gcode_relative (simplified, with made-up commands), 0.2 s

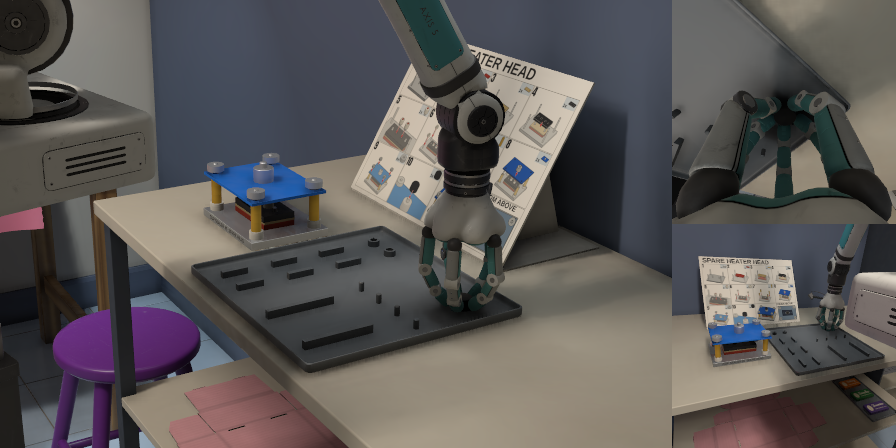R 558 -222 22, 0 0 -100, -46 -89 0, 24, tips 0 -20 147, 20 -7 148, 12 17 147, -11 15 147, -18 -6 147. Base. Camera -484 -1125 645, 63 69 -36, 74 -67 1

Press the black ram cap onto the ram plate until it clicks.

G91 G1 X0.0 Y0.0 Z0.0 A0.0 B0.0 C0.0 S7.3
M100 (thumb) 0.0 9.7 -5.8
M100 (index) -13.1 4.3 -9.6
M100 (middle) -7.8 -11.2 -9.2
M100 (ring) 8.0 -10.5 -9.3
M100 (little) 12.2 4.0 -9.2
